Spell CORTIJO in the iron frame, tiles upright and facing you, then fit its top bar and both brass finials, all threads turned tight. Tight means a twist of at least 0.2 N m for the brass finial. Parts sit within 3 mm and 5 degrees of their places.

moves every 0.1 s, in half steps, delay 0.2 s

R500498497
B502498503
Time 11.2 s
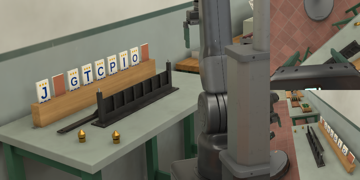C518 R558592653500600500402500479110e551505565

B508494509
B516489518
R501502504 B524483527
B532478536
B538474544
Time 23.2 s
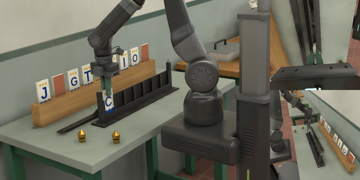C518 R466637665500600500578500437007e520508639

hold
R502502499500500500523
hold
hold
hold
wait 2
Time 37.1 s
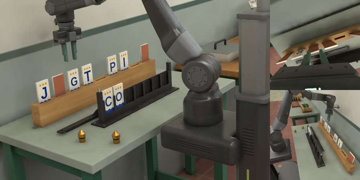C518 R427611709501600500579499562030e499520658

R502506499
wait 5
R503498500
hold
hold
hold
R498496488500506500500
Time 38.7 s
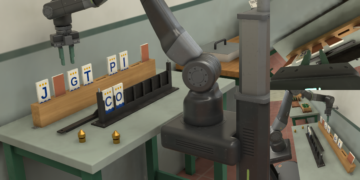C518 R424613703500600500591500542030e497521657

R481498458500584500500
R481502458500584500500
R481508458500584500500
R482516460500578500500
R487534472500552500500
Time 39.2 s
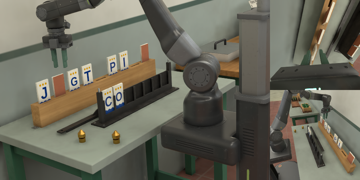C518 R418613692500600500594500466030e495521652

R496550485498524501500
R502548496
R503532500
R503516500
R503508500
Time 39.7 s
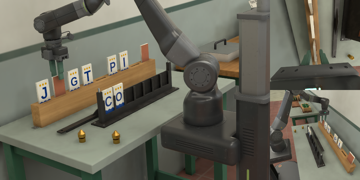C518 R416624687500600500578500437030e491524650

hold
hold
hold
R503498500500500500476
hold
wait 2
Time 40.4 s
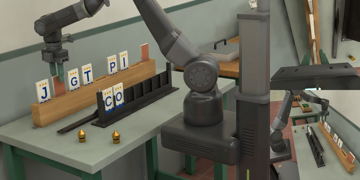C518 R416626687500600500578500438030e490525650

hold
hold
R502492499
R502478499
R504460499
R508442501500502500500
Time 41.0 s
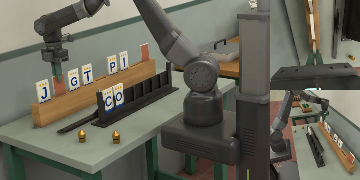C518 R416625687500600500578500438007e490524650

R525436502500518500500
R554444502500546500500
R569460502500568500500
R567472502500580500500
R561482502500586500500
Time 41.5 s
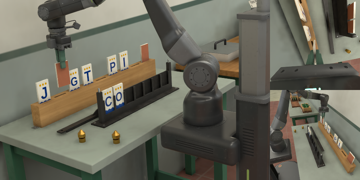C518 R423611687500600500562500421007e499519649

R559486503500588500500
R559486503500588500500
R558486501500588500500
R558488501499588498500
R559490503499588498500
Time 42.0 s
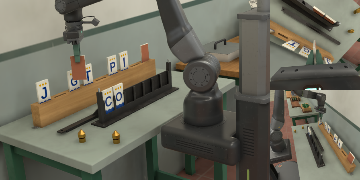C518 R439607688499600500486500401007e513511646

R559492503500588500500
R560492500500588500500
R560494500500588500500
R559494503500588500500
R559496503500588500500
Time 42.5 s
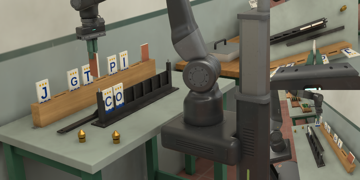C518 R455605688500600500417500444007e525507644

R559496503500588500500
R559498503500588500500
R561500502499588498500
R565506500499580498500
R571514501500568500500
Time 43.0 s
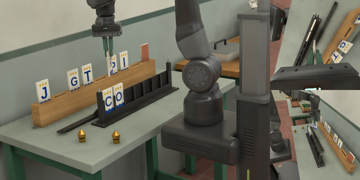C518 R471604689499600500403499523007e537504641

R564520502500548500500
R540524501500522500500
R517522502
R506516501
R503508500
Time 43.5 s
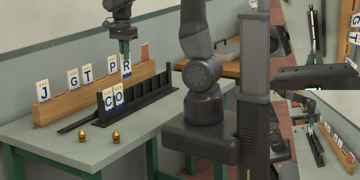C518 R485609690499600500422500563007e545502638

R502502499
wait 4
R500500500
hold
hold
hold
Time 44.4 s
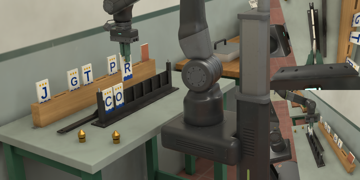C518 R486611690500600500422500562007e544503638

R499510498
R499522498
R500534500
R502542499
R502536499
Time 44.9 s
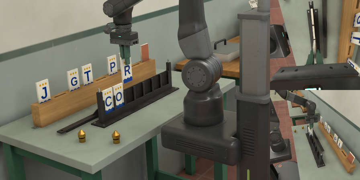C518 R485614690500600500422500562007e543503639

R500528500
R500532500
R502544499
R500552500
R500554500
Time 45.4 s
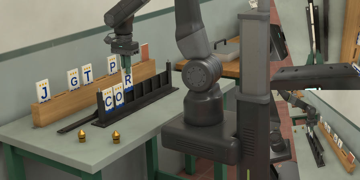C518 R485625690500600500422500562007e537504643

R503544500
R503528500
R502514499
R500508500
hold
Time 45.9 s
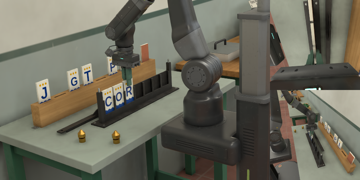C518 R485636690500600500422500562007e528506648

hold
R500502500500500500523
hold
hold
hold
R502496499
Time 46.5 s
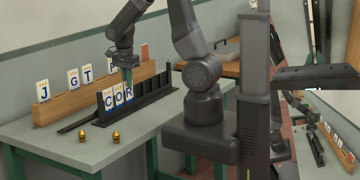C518 R485637690500600500422500562022e527507648

R502486499
R502474499
R498452501
R492432506
R471424519
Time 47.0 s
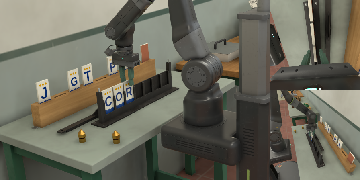C518 R485634690500600500422500562030e529506647

R448432535
R432446546
R423458551
R420470553
R418478555
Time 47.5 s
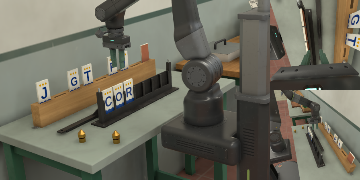C518 R475617696500600500422500562030e532505646

R417488556
R417496556
R420510553
R426526548
R453546531
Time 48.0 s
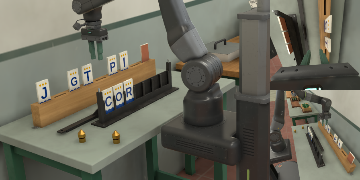C518 R452612712500600500422500562030e514512656

R482556512
R500546500
R503530497
R502516499
R502508499
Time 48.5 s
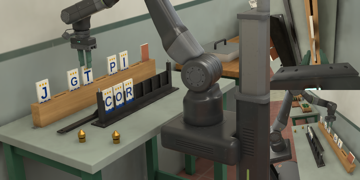C518 R441623719500600500422500562030e502521664

hold
hold
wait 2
R502498499500500500476
hold
hold
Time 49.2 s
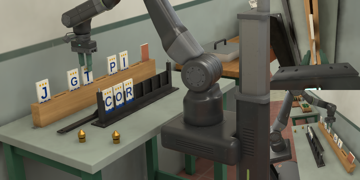C518 R441626719500600500422500562030e501521664

hold
hold
hold
R503498500
R503486500
R502470499
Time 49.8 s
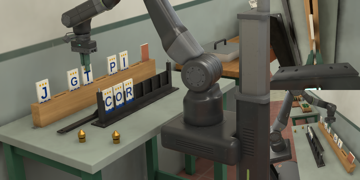C518 R441626719500600500422500562007e501521664

R503450497
R512436495
R541436487
R575444477
R595456471
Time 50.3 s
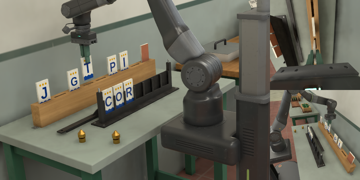C518 R443614718500600500422500562007e505518662

R601468468
R603478467
R603484467
R604490466
R604496466
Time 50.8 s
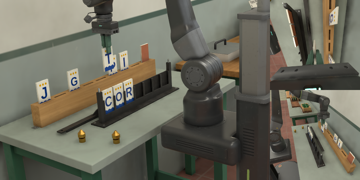C518 R469605710500600500422500562007e526507652

R595508468
R582518474
R551524484
R525526492
R507520496
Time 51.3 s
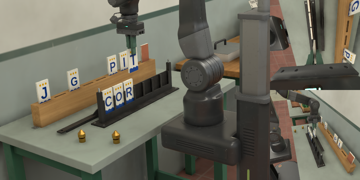C518 R493607702499600500422500562007e544503641

R502510499
R500504500
hold
hold
hold
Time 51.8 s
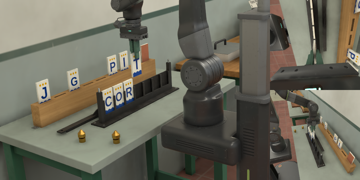C518 R495611702500600500422500562007e544503641

R500510500
R500522500
R502534499
R502540499
R500536500
R500528500
